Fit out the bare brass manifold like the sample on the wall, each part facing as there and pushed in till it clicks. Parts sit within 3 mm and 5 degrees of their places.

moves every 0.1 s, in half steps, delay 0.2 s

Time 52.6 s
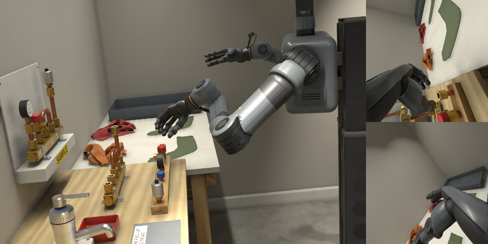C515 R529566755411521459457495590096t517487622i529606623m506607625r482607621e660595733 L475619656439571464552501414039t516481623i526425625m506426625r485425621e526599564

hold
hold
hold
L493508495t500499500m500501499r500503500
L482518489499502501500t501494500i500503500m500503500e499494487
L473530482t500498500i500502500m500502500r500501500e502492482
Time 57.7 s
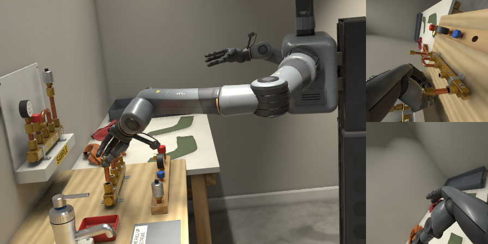C515 R529566755411521459457495590096t517487622i529606623m506607625r482607621e660595733 L431612569434575500504504400018t516470623i525435625m506435625r486441621e547564524

L501512501
L504508499
hold
L500500500
hold
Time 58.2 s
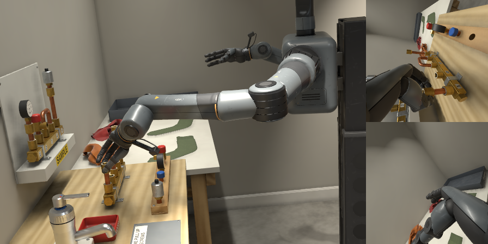C515 R529566755411521459457495590096t517487622i529606623m506607625r482607621e660595733 L431614569434575500504504400019t517470623i525435625m506436625r486441621e546566524

L500502500
L501510499
L501518499t502487496i499509497m500506498
L500516500t501495499i500503499m500502499
L500506500t500501500i500499500m500499500r500499500
L500490500t500501500m500498500r500498500
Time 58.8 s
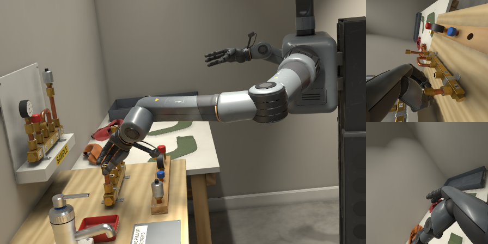C515 R529566755411521459457495590096t517487622i529606623m506607625r482607621e660595733 L431617569434575500504504400019t517470623i525435625m506436625r486441621e546568524

L501474499t500502500i500498500m500498500r500497500
L500462497t500502500i500498500m500498500r500497500
L499462493t500506500i501494500m500495500r499493500e500478497
L495474480m500495500r499490500
L493490469i500497500
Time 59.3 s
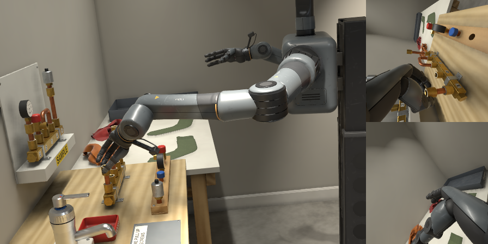C515 R529566755411521459457495590096t517487622i529606623m506607625r482607621e660595733 L431612569434575500504504400025t517473624i525432625m506433625r486438621e546565524

L494508473501500499500
L497516484r500498500
L499520493
L499522499499500499500
L499524499
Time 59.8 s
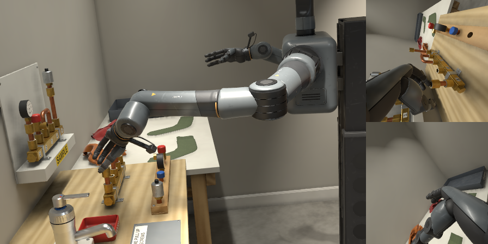C515 R529566755411521459457495590096t517487622i529606623m506607625r482607621e660595733 L430612563434575500504504400034t517478624i526428625m506428625r485428621e546566524

L500532497499502496500
L499542496499502493500
L499546496
L499548493496500493500
Li500498501
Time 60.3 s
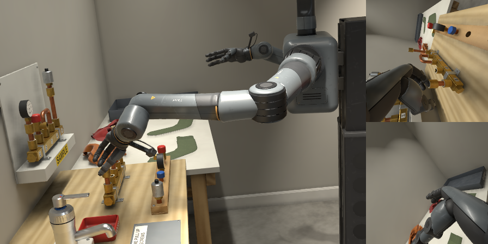C515 R530566755411521459457495590096t517487622i529606623m506607625r482607621e660595733 L429613563435576502504506400033t517478624i526430624m506428625r485428621e545568525

Li500498501
Li500497501
L499544496
L500532497493500498500i500496501
L501516499494500503500
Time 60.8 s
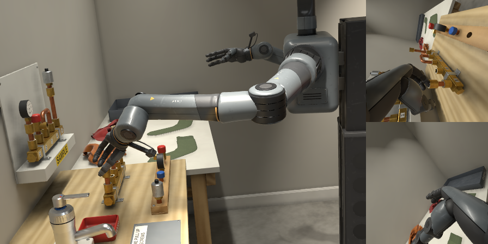C515 R530566755411520459457495590096t517487622i529606623m506607625r482607621e660595733 L429613563435576503504507400033t517478624i526430624m506428625r485428621e545569525

L500504500494500503500
L501492501t500502500i501494501m500498500r500497500
L510482505t500505500i501491501m500495500r500495500
L522474510496504501500i501491500e516470488
L540474526499520501500t500503500i500495500e519474488
